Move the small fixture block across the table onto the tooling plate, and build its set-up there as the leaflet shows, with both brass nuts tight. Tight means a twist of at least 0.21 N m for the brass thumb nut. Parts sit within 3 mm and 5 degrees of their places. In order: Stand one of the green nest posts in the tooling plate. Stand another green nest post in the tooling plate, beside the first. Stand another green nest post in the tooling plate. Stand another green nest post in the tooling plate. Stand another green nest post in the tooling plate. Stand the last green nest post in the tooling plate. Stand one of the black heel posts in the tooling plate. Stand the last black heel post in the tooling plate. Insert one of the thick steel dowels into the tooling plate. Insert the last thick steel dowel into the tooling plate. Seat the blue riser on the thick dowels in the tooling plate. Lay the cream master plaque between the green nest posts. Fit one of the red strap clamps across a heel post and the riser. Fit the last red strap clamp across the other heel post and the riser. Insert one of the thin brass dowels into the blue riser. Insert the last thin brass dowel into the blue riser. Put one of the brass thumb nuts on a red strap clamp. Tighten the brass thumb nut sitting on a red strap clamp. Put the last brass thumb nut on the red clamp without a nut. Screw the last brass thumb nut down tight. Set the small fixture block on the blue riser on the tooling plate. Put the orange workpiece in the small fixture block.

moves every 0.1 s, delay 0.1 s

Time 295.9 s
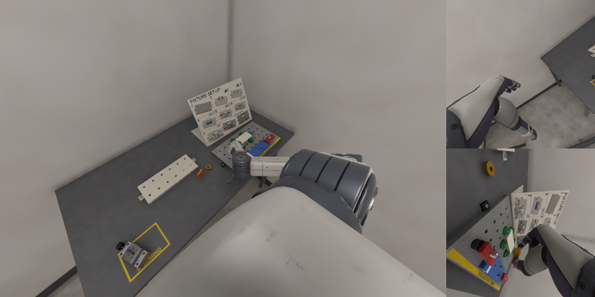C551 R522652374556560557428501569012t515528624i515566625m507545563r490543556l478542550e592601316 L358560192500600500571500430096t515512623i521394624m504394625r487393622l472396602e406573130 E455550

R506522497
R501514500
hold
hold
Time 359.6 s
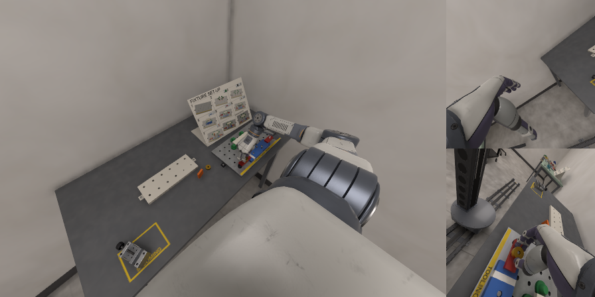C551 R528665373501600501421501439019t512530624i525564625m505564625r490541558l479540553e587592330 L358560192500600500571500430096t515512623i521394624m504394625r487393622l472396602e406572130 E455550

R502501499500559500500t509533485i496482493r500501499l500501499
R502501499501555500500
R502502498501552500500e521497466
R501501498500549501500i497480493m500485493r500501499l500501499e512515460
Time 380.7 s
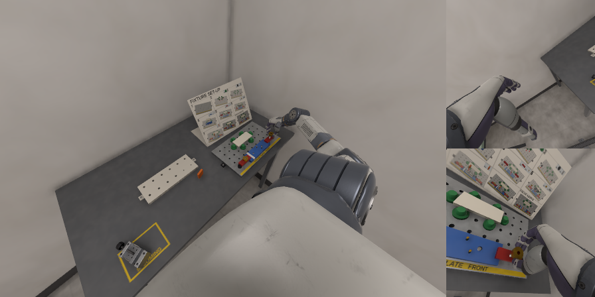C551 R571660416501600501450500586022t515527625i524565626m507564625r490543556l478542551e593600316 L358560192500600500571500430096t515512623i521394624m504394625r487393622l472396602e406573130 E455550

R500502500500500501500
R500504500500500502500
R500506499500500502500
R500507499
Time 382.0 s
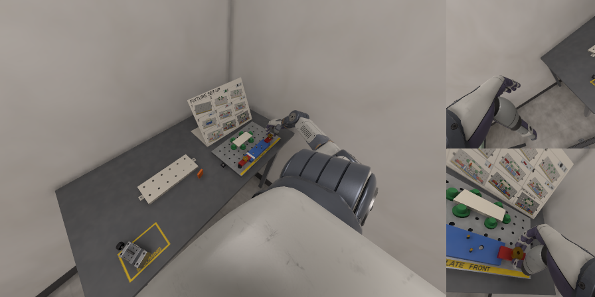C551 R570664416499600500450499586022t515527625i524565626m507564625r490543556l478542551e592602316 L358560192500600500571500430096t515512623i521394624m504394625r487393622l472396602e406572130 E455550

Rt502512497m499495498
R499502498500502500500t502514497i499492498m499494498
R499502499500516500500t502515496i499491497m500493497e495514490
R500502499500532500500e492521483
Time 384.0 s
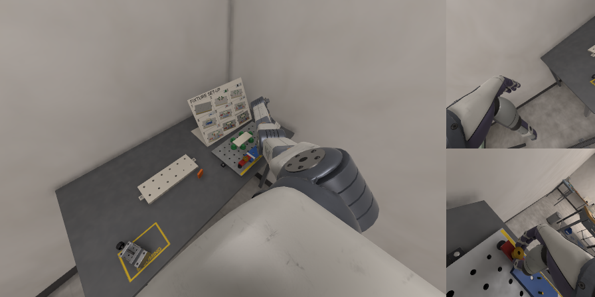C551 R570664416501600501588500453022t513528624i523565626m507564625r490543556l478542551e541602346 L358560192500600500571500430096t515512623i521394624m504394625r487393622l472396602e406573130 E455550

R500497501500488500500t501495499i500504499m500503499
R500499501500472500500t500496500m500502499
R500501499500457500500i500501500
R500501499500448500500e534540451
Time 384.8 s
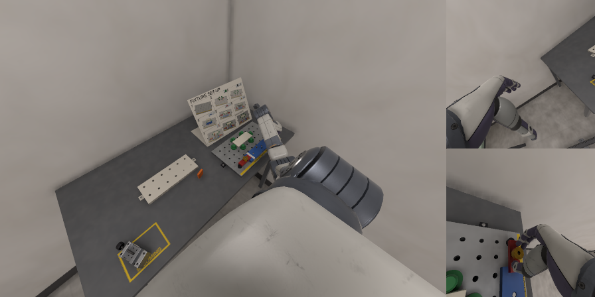C551 R570664416500600500592500538033t514522624i523570625m507570625r490542558l478541552e557620323 L358560192500600500571500430096t515512623i521394624m504394625r487393622l472396602e406573130 E455550

R501500500500440501500r500499505
R501500501500441501500r500499505l501500502
R501499501501442501500r500500502l501500502
R501499501501446501500r500500502
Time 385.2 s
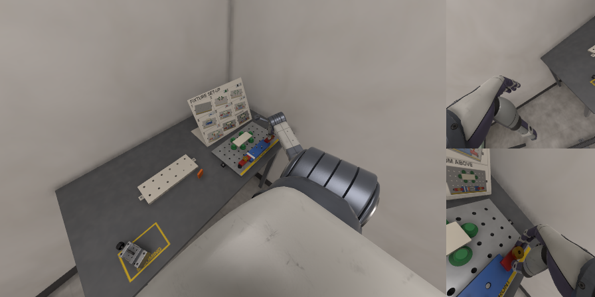C551 R570664415501600499537501593033t515523624i523570625m507570625r490540564l478539557e577618311 L358560192500600500571500430096t515512623i521394624m504394625r487393622l472396602e406573130 E455550

R502499501500450502500l500500502
R502499502500453501500
R502499502500454501500
R502499502500455501500t500505500i500495500m499496501
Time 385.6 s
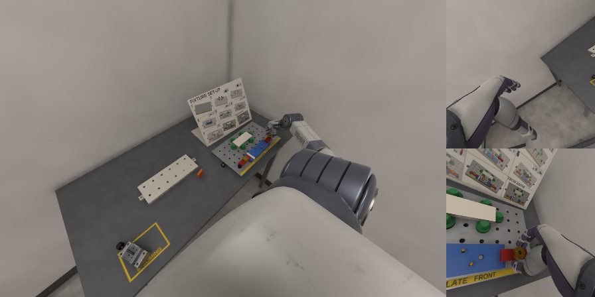C551 R570664415501600499468501595033t515523624i523570625m507570625r490540566l479539559e590605313 L358560192500600500571500430096t515512623i521394624m504394625r487393622l472396602e406573130 E455550

R502499502500454501500
R501499503500451501500t500505500i500494500m500495500
R500499502500461501500t500504500i500494500m500494500e477481541
R500498501500479501500t500499500i500499500m500494500
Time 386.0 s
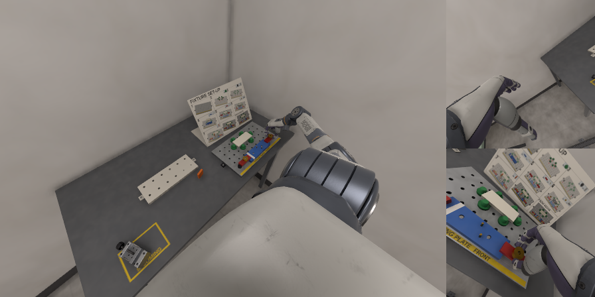C551 R570664415501600499418501558025t515527624i524566626m506567626r490540566l478539559e586599326 L358560192500600500571500430096t515512623i521394624m504394625r487393622l472396602e406573130 E455550

Rt500505499i500498499m500499499
R501499499500499500500t500512497i499495498m500498498r500500497l500500498
Rt501515496i499493498m500497497l501500497
Rt501510497i499494498m500496498r500500497
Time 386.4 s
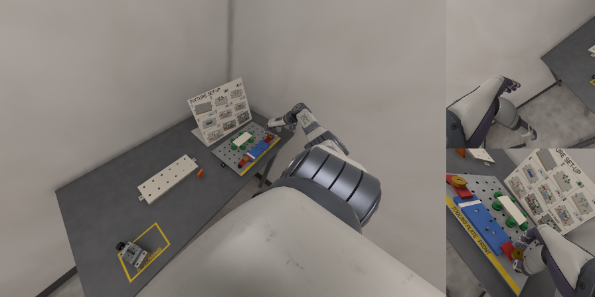C551 R570664415500600500409500542023t515527624i524566626m506565625r490540565l478539559e583596331 L358560192500600500571500429096t515512623i521394624m504394625r487393622l472396602e406573130 E455550

Rr500500497l501501498
Rr500500497l501501498
Rt500510498r500500497l500500498
R500498500r500500497l500500498
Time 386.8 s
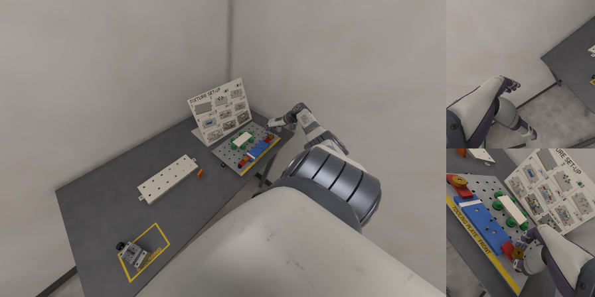C551 R570664415500600499409500541022t515528624i524565625m506565625r490540561l479540555e582596331 L358560192500600500571500430096t515512623i521394624m504394625r487393622l472396602e406573130 E455550

R500497500i499493498l500500498
Rt501511497r500501497l500501498
Rl500501498
Rm500495498
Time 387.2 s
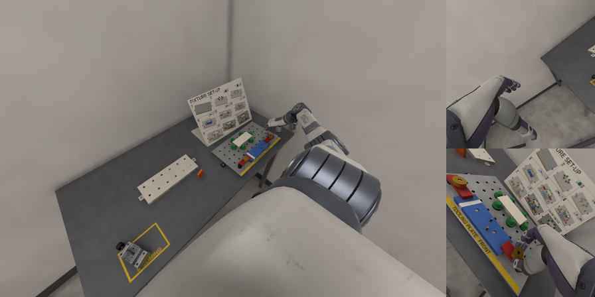C551 R570664415500600499409500542022t515528624i524566625m506565625r490540558l479540553e582596331 L358560192500600500571500430096t515512623i521394624m504394625r487393622l472396602e406573130 E455550

Rt500512497r499501499l500501499
R500498500500505500500t500513496i499492498
R499499500500522500500r499501499e513515475
R499499499500541500500r500502499
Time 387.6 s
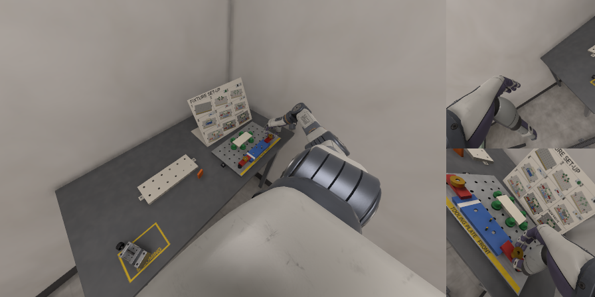C551 R570664415500600499411501546022t515528624i524565625m506564625r490542556l478542551e583596331 L358560192500600500571500430096t515512623i521394624m504394625r487393622l472396602e406573129 E455550

R499499498501549500500t502514496e513530454
R500499499501550500500e499533460
R500499500501550500500e489533469
R499499500500550500500
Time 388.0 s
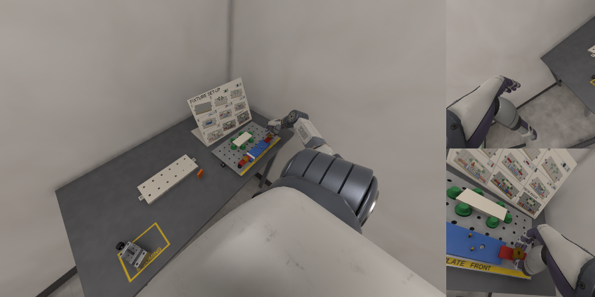C551 R570664415500600499455500589021t513528624i524565625m506564625r490543556l478542551e587606316 L358560192500600500571500430096t515512623i521394624m504394625r487393622l472396602e406572130 E455550

R498499500501551500500
R498499500500554500500
R498499500500558500500t505514497
R498499501500560499500
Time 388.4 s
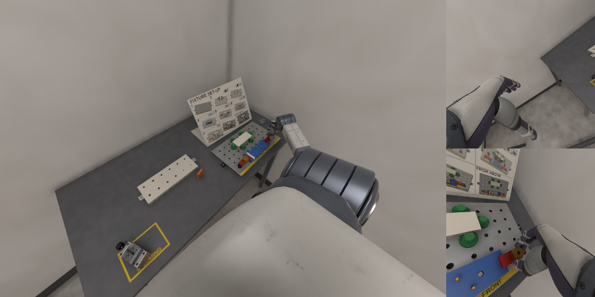C551 R570664415499600500523500597021t513528624i524565625m506564625r490543556l478542551e579617309 L358560192500600500571500430096t515512623i521394624m504394625r487393622l472396602e406572130 E455550

R498499501500561499500
R498499501500561499500
R498499501499561499500
R498499502499561499500
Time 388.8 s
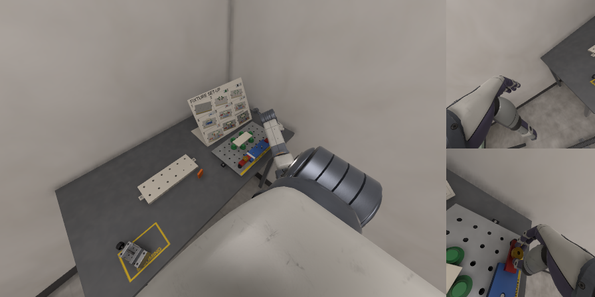C551 R570664416499600502587500550021t514528624i524565625m506564625r490543556l478542551e559623317 L358560192500600500571500430096t515512623i521394624m504394625r487393622l472396602e406572130 E455550

R498499502499559499500
R498499502499553499500
R498499502499546500500t506514496
R499499502499539500500t505510497i499494498m500496499
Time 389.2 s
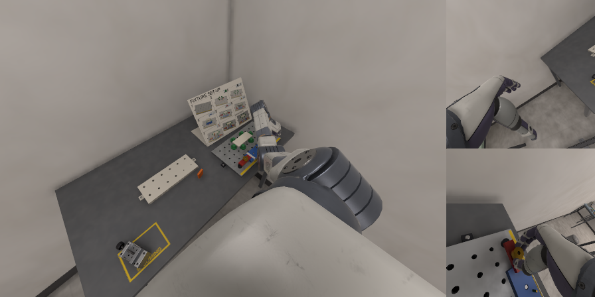C551 R570664416501600501598500478021t513528624i524565625m506564625r490543556l478542551e542614335 L358560192500600500571500430096t515512623i521394624m504394625r487393622l472396602e406572130 E455550

R499498502499524500500t502503500i500498500m500498500
R499498501499509500500t500498500i500501500m500501500
R499498501500499500500t500496500i500503500m500503500
R499498501500493500500t500495500i500505500m500504500
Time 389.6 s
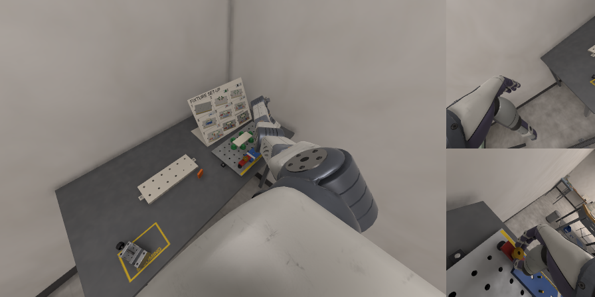C551 R570663416501600501587500451024t512527624i524566626m506566625r490543556l478542551e539601346 L358560192500600500571500430096t515512623i521394624m504394625r487393622l472396602e406572130 E455550

R499499500499479500500t502496500m500504500r500498504l501498502
R499501499499464500500m500504499r500499503l501498505
R499502498499452500500r500498507l500499504
R500501498499446500500t501500500m500501500r500499504l500499503e532539450
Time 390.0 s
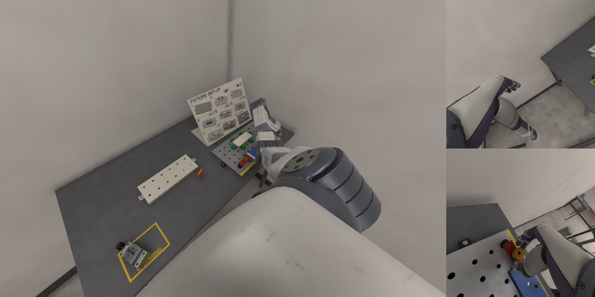C551 R570663416501600501597499474033t514523624i524571626m506571625r490542559l479540553e541610339 L358560192500600500571500430096t515512623i521394624m504394625r487393622l472396602e406572130 E455550

R500500499500443500500m500499500r500500504
R500500499500441500500r500500502l500500502
R500500500500441501500m500499500r500500502l500500502
R500500500500442501500r500500502e552498467
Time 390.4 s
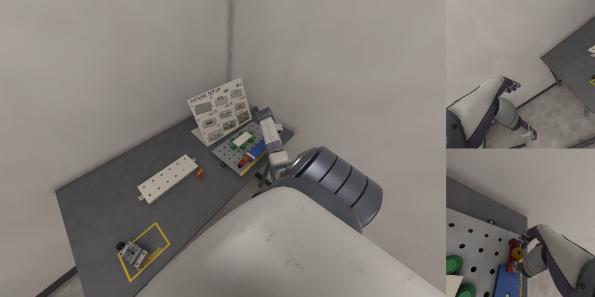C551 R570663416501600500588499548034t515522624i524571626m506571625r490541564l478539557e554623320 L358560192500600500571500430096t515512623i521394624m504394625r487393622l472396602e406572130 E455550

R501499500500442501500r500500502l501500502
R501499500500442501500r500499501
R501499501500442501500r500499501
R502500501501445501500
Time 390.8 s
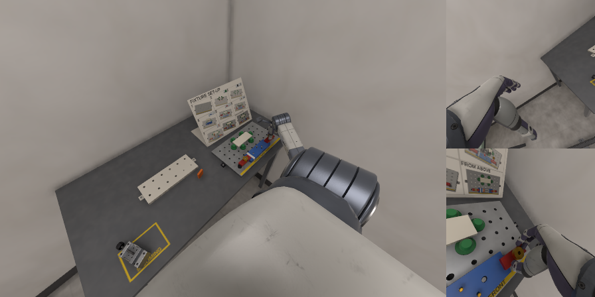C551 R570664415501600499518501598033t515522624i524571626m506571625r490540566l479539559e574620310 L358560192500600500571500430096t515512623i521394624m504394625r487393622l472396602e406573130 E455550

R502499502501448501500
R502499502500451502500e515474521
R501499502500451502500t500503500i499495499m500497500
R500500502499450501500t500505500i499493499m500496500
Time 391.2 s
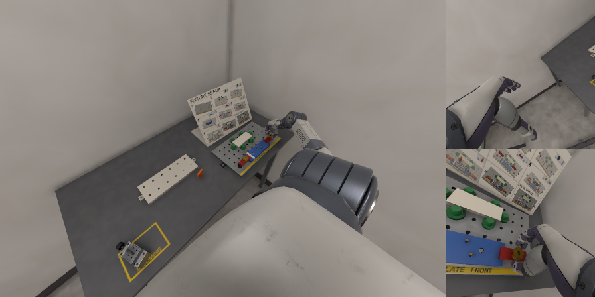C551 R570664415501600500458501591033t515522624i524571626m506571625r490540566l479539559e587608314 L358560192500600500571500430096t515512623i521394624m504394625r487393622l472396602e406573130 E455550

R500500502500447500500i500494500m500496500
R501498502500459501500t500504500i500496500m500496500
R501498501500479501500t500499500i500501500m500496500
Rm500496501
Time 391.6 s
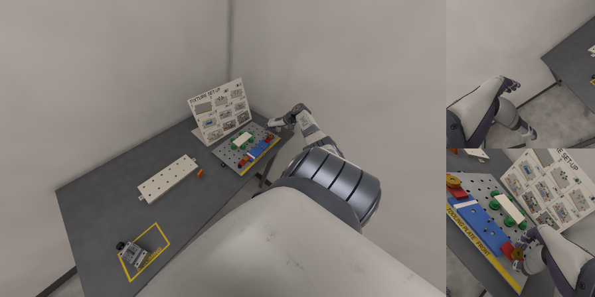C551 R570664416500600500410500544025t515525625i524565626m506566625r490540566l479539559e582600329 L358560192500600500571500430096t515512623i521394624m504394625r487393622l472396602e406572130 E455550

Rm500496501
R501499499500500500500m500495500
Rt500504500i500499500m500498499
Rt500510498i500496499m500496497r500500498l500500499
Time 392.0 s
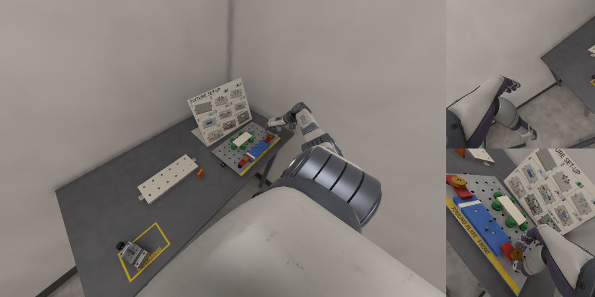C551 R570663416500600500409500542025t515524624i524566625m506563627r490540566l479539559e580599332 L358560192500600500571500430096t515512623i521394624m504394625r487393622l472396602e406572130 E455550

R500501500500505500500t501514496i499494498m500494496r500500497l500500497
R500501500500521500500t501510498i499496499m500495498r500500497
R499501499500539500500i499495499m500494498r500500497l501500497
R499501499500550500500t501510498r500500497e510532453
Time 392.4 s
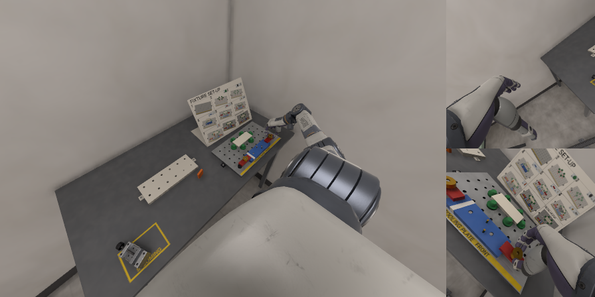C551 R570664416500600499417501556022t515527624i523565625m506563625r490540563l479539557e582600328 L358560192500600500571500430096t515512623i521394624m504394625r487393622l472396602e406572130 E455550

R499501499501553500500t502512497m499493498r500500497l501501498e497536458
R500501499501553500500t503513497i499494499m499492497r500500497l500500498
R499501499501552500500t504514497l500500498e482528476
R499501500501554500500r500501497l500500498
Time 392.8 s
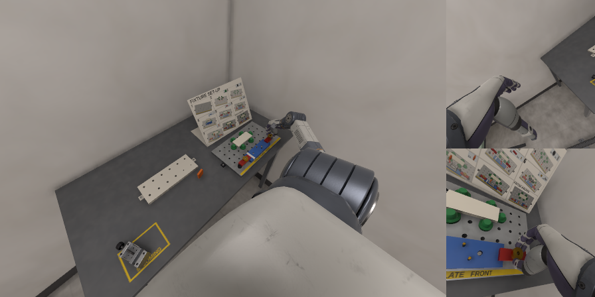C551 R570664416500600499464501593021t514527624i523565625m506563626r490540560l479540554e584612313 L358560192500600500571500430096t515512623i521394624m504394625r487393622l472396602e406572130 E455550

R498501500501557500500i499493498l500501498
R498501500500559500500
R497502501500560500500r499501499l500501499
R497501501500561499500
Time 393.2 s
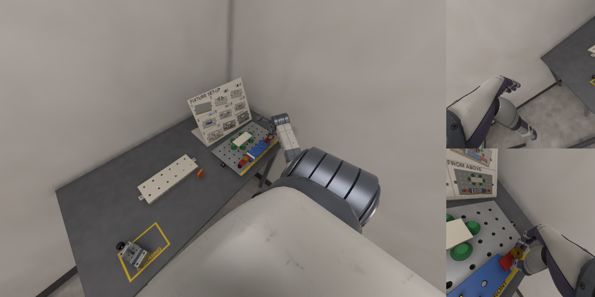C551 R570664416499600501546500589021t515528624i523565625m506563626r491541557l479541552e570622310 L358560192500600500571500430096t515512623i521394624m504394625r487393622l472396602e406573130 E455550

R497501501500561499500
R497501502500561499500r500501499l500501499
R497501502500560500500
R498501503499558500500
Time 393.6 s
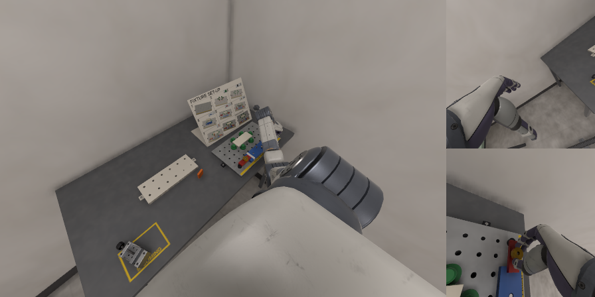C551 R570664416500600501593500537021t514528624i523564625m506563625r490542557l478541551e549623322 L358560192500600500571500430096t515512623i521394624m504394625r487393622l472396602e406573130 E455550

R498501503499551500500
R498501503499545499500
R498501503500537499500t503509498i500496499m500495498r500501500
R498500502500521500500t501502500i500499500m500498500r500501500
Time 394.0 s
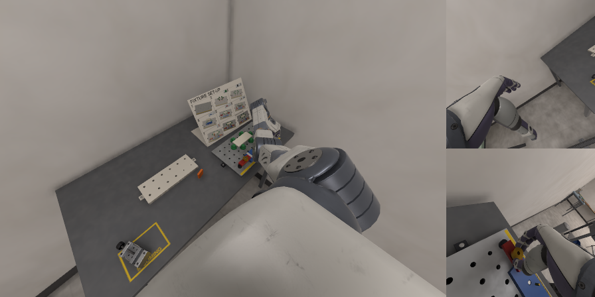C550 R570664416501600501595500469021t513528624i523564625m506563626r490542556l478542551e538609341 L358560192500600500571500430096t515512623i521394624m504394625r487393622l472396602e406573130 E455550

Rt500498500i500501500m500501500r500499500
R499499502500498500500t501496500i500503500m500502500r500499500
R499499502500491500500t501494500i500505500m500506499r500499501l500500501
R499500501500476500500t501496500i500505500m500506499r500499504l500498504
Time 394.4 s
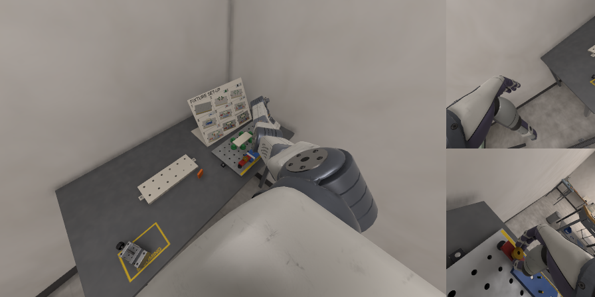C551 R570664416501600501589499453027t513525624i524568626m505567626r490542556l478542551e537602346 L358560192500600500571500430096t515512623i521394624m504394625r487393622l472396602e406573130 E455550

R500501500500461500500t501498500i500503500m501505499l501497504
R500501499499451500500t501500500i500501500m501502500r500499507l500499504e521546452
R500500499499445500500i500499500m501499500l500500502
R500500499500442500500r500500504l500500502
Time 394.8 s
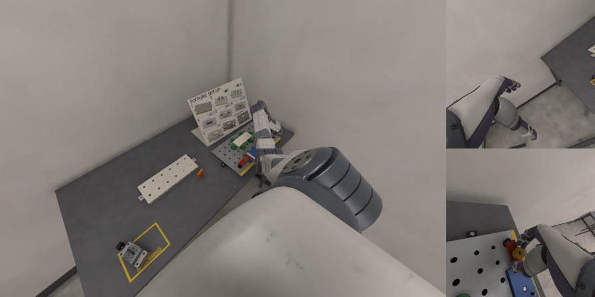C551 R570664416501600501600499495035t514522624i524571626m506572625r490540561l478540555e541616333 L358560192500600500571500430096t515512623i521394624m504394625r487393622l472396602e406572130 E455550

R500500499500440500500m500499500r500500502
R501500499500441500500r500500502l500500502
R501500500500440501500e553499467
R501500500500440501500l501500502
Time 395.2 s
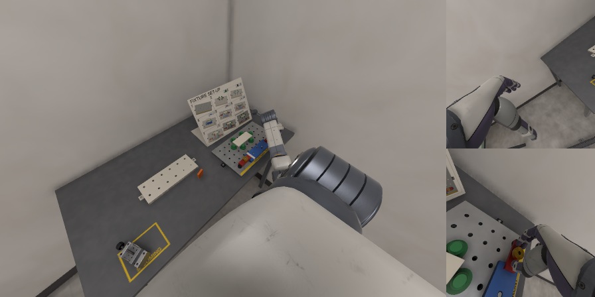C551 R570664416501600500567499574033t515523624i524570626m507571625r490540566l478540557e556625316 L358560192500600500571500430096t515512623i521394624m504394625r487393622l472396602e406572130 E455550

R502499501500441501500
R502499501500443501500
R502499501500445502500l500499501
R501500501500446502500
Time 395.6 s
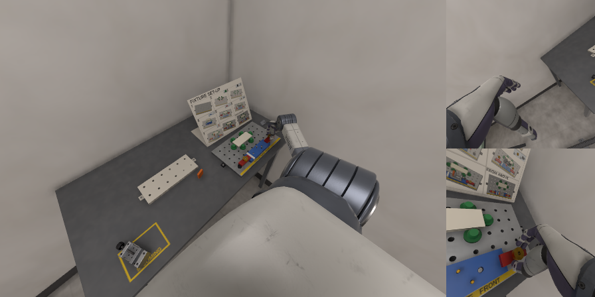C551 R570664415501600499494501600033t515523624i524570626m506571625r490540566l479540559e577619310 L358560192500600500571500430096t515512623i521394624m504394625r487393622l472396602e406573130 E455550

R501499502500448502500
R501499502500449501500t500505500i500494500m500495500
R501499503500449501500
R501499502500451501500t500505500i500494500m500495500
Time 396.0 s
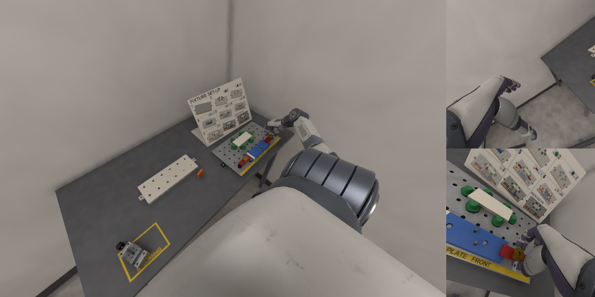C551 R570664415501600499431501572028t515525624i524567626m506569625r490540566l479539560e585607318 L358560192500600500571500430096t515512623i521394624m504394625r487393622l472396602e406573130 E455550

R501498502500466501500t500499500i500494500m500495500
R501498501500484501500t499500500i500494500m500495500
Ri500499500m500495500
Ri500500499m500495500
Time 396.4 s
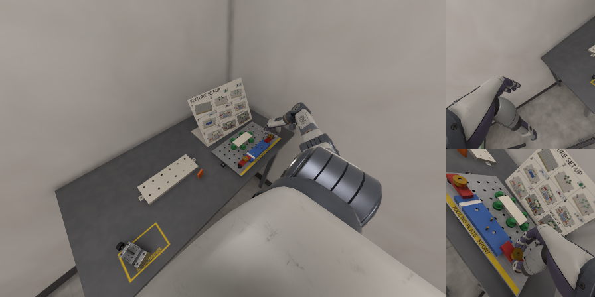C551 R570664416500600500408500540024t515524625i524563626m506563626r490540566l479539560e579599331 L358560192500600500571500430096t515512623i521394624m504394625r487393622l472396602e406573129 E455550

Rt500507499i499494498m500498499r500500499
Rt501511498i499491498m500496498r500500497l500501498
R501500500t501516496i498489497m499493496l501500497
R501500500500509500500r500500497l501501497
R501501500500527500500i498489497r500500497l501501497
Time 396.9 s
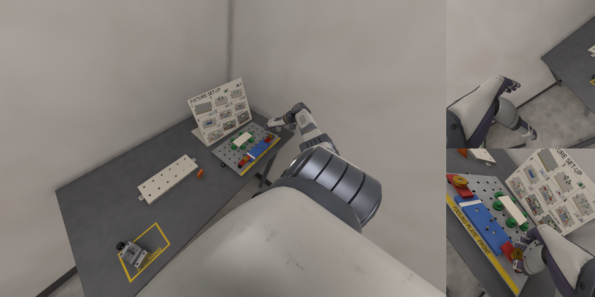C551 R570664416500600500408500540021t515526625i524563626m506562626r490540564l479539558e579599332 L358560192500600500571500430096t515512623i521394624m504394625r487393622l472396602e406573130 E455550

R500501499500544500500t502512497i499490497m500495498r500500497e516529455
R500501499501553500500t502514496m500494498r500500497l500500498e501540452
R500501499501555500500t503515496i498490497r500500497l500500498e489540458
R500501499501555500500l500500498
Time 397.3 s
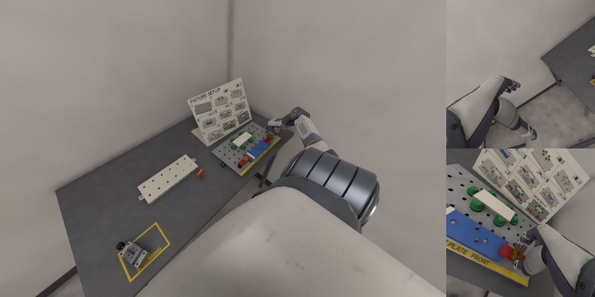C551 R570664416500600499438501578021t513526624i525562626m506562625r490540560l479540555e583608319 L358560192500600500571500430096t515512623i521394624m504394625r487393622l472396602e406573130 E455550

R499501499500556500500m500493497r500501497l500501498e474530479
R499501499500557500500
R498501500500559500500
R498501500500560500500t505514496r499501499l500501499
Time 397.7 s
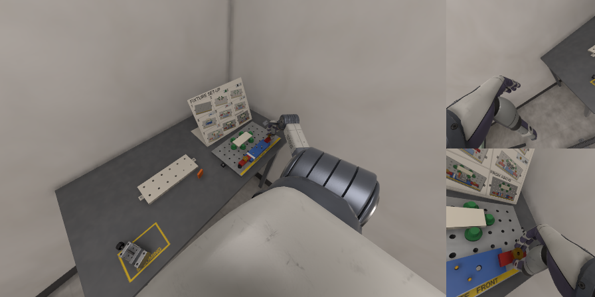C551 R570664416499600500507500600021t513527624i524562626m506562625r491541557l479541552e574621309 L358560192500600500571500430096t515512623i521394624m504394625r487393622l472396602e406572130 E455550

R497501500500560499500
R497501500500561499500
R496501501500560499500i498489497m500494498r500502499
R496501501499561500500
